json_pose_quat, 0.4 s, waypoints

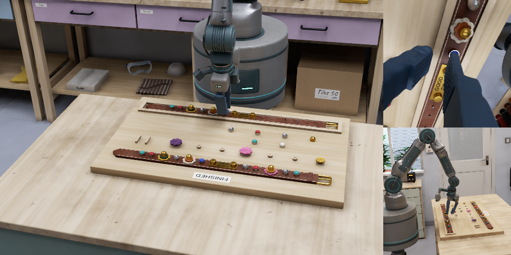R 408 -31 72, -22 3 -97, -97 13 22, 20. Camera 1890 63 888, -85 -11 -51, -11 99 -3
{"arm": {"position": [0.408, -0.031, 0.072], "rotation": [0.073, 0.654, -0.748, -0.085], "gripper": 0.020}}

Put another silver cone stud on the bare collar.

{"arm": {"position": [0.469, -0.002, 0.070], "rotation": [0.120, 0.749, -0.645, -0.099]}}
